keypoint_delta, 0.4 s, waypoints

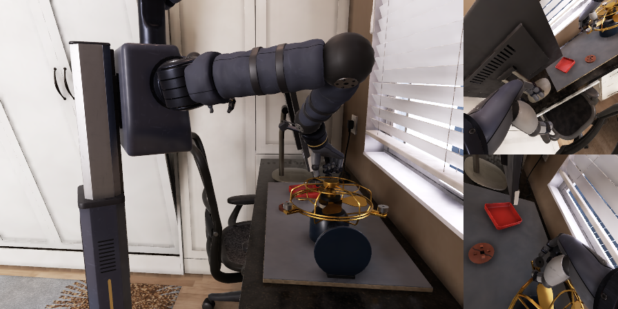R 272 312 957, -1 100 -1, 76 1 65, 18, tips 15 24 124, 15 70 125, 6 43 73, -10 41 64, -22 40 58. L -49 128 1358, 0 100 0, -100 0 8, 56, tips 15 -11 125, 24 -82 125, 6 -82 125, -10 -40 66, -22 -39 59. Base. Camera 454, 0 23 97, 100 2 0

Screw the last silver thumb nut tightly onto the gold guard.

R501499499513501497484500508t500500500i500499500m500500501r500500501l501499501 L500500501495501500504501499t500500500i500500500m500500500r500500500l500500500 B500500500
